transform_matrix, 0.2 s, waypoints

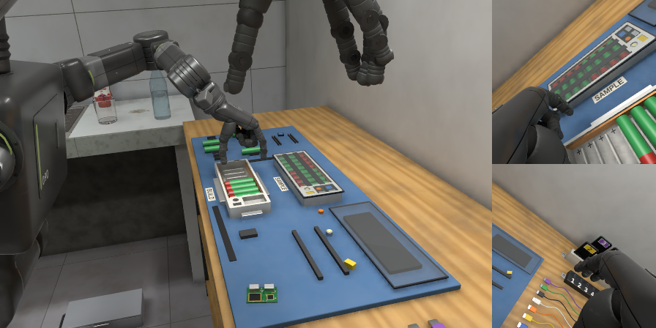R 445 -339 339, 0 0 -100, 100 0 0, 96, tips 15 -12 123, 21 106 124, 4 106 125, -13 107 122, -28 104 102. L 480 138 59, 0 0 -100, -100 -1 0, 54, tips 15 1 124, 15 -94 126, 6 -43 69, -10 -41 60, -22 -40 55. Base. Camera 330 -665 407, 17 90 -41, 98 -21 -5
right matrix: 0.001 1.000 -0.002 0.445 1.000 -0.001 0.002 -0.339 0.002 -0.002 -1.000 0.339; gripper: 0.096; thumb: 0.015 -0.012 0.123; index: 0.021 0.106 0.124; middle: 0.004 0.106 0.125; ring: -0.013 0.107 0.122; little: -0.028 0.104 0.102
left matrix: 0.007 -1.000 0.005 0.480 -1.000 -0.007 0.004 0.138 -0.004 -0.005 -1.000 0.059; gripper: 0.054; thumb: 0.015 0.001 0.124; index: 0.015 -0.094 0.126; middle: 0.006 -0.043 0.069; ring: -0.010 -0.041 0.060; little: -0.022 -0.040 0.055
base: 0.000 0.000 0.000

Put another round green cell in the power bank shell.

right matrix: 0.001 1.000 -0.001 0.445 1.000 -0.001 0.001 -0.340 0.001 -0.001 -1.000 0.338
left matrix: 0.000 -1.000 0.004 0.501 -1.000 0.000 0.004 0.191 -0.004 -0.004 -1.000 0.060; gripper: 0.055; index: 0.015 -0.095 0.126; middle: 0.006 -0.044 0.073; ring: -0.010 -0.039 0.064; little: -0.021 -0.038 0.058
base: 0.000 0.001 0.000
